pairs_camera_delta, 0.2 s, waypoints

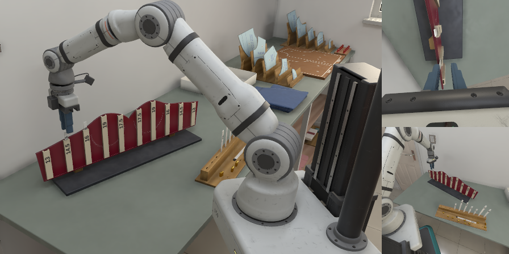R -392 1 1191, -5 89 46, 67 37 -64, 22. Base. Camera 768, 4 -89 -46

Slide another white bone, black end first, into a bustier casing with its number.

position x=+46 y=-6 z=-13 rotation rx=+0.1 ry=-1.8 rz=-0.9 | base forward=+0 left=+0 turn_left=+0.0
